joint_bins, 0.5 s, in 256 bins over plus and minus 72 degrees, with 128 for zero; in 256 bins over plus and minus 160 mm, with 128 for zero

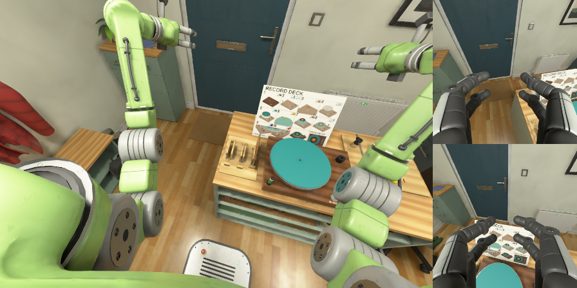R joints 20 33 47 69 64 -109 109, 729 -307 546, 87 20 -45, 22 -98 0, 30, tips 18 -23 147, 18 23 147, -18 23 147, -18 -23 147. L joints 20 23 68 52 61 -102 103, 724 297 548, 87 -20 -45, -22 -97 0, 52, tips 18 34 146, 18 -34 147, -18 -35 147, -18 35 147. Torso joints 831. Base. Head 15 54. Camera 109 15 808, 56 15 -81, 26 -97 0

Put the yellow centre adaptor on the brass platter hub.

127 127 129 129 128 127 129 60 128 128 128 128 128 128 128 128 128 128 128 128 129 127 129 128 129 127 128 106 128 128 128 128 128 128 128 128 128 128 128 128 128 163 84 128 128 128
